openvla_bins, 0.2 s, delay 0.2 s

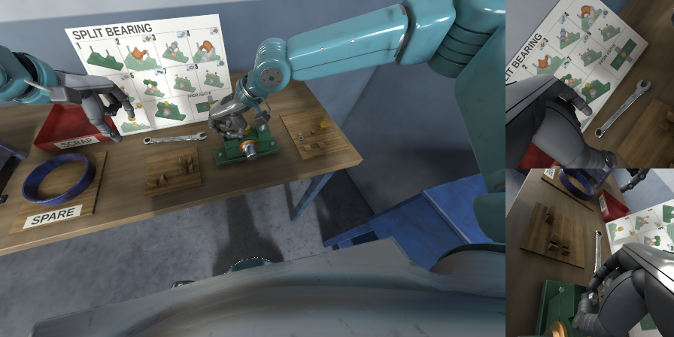R -69 -91 480, 0 54 84, -97 -20 12, 4, tips 17 31 107, 18 59 109, 7 43 69. L -294 -101 382, 0 53 85, -1 85 -53, 40, tips 16 -9 124, 15 -84 126, 6 -43 74. Base. Camera 450, 0 -53 -85

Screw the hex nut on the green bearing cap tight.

128 128 128 128 132 135 0 128 128 128 128 128 128 128 128 127 128 128 128 128 128 128 105 128 128 128 128 128 128 128 128 128 128 128 128
